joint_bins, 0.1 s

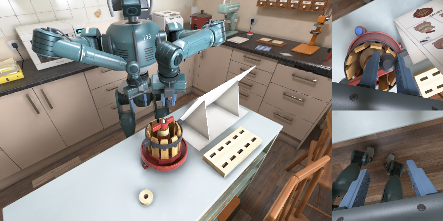R joints 112 15 -114 127 -88 62 77, 300 -20 100, 7 4 -100, 50 -86 0, 59. L joints 110 18 -103 70 -59 102 -138, 486 96 242, -26 3 -96, 15 99 -1, 25. Torso joints 458. Base. Camera 996 3 617, -77 13 -63, 18 98 -2

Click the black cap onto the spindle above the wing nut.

128 128 128 128 128 128 128 138 125 116 127 107 126 131 114 0 128 128 128 128
